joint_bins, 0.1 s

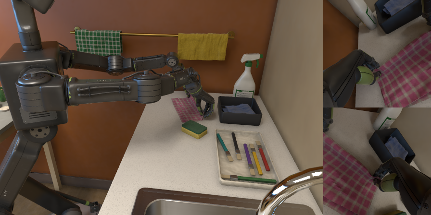R joints 89 10 -101 53 69 -57 53, 681 -61 937, -6 1 -100, 100 -2 -6, 0, tips 15 48 122, 21 60 126, 4 60 125, -12 52 121, -28 57 109. L joints 70 12 -50 46 44 -65 11, 708 136 938, -4 1 -100, -97 23 5, 0, tips 15 -46 122, 21 -59 126, 3 -57 125, -13 -52 120, -28 -54 109. Torso joints 441. Base. Camera 172 -941 1483, 29 84 -46, 94 -33 0

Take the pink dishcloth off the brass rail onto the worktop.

128 128 128 128 128 128 128 0 128 128 128 128 128 128 128 128 128 128 127 128 128 128 128 128 128 128 128 128 128 128 1 128 128 128 128 128 128 128 128 128 128 128 128 128 128 128 128 128 128 128
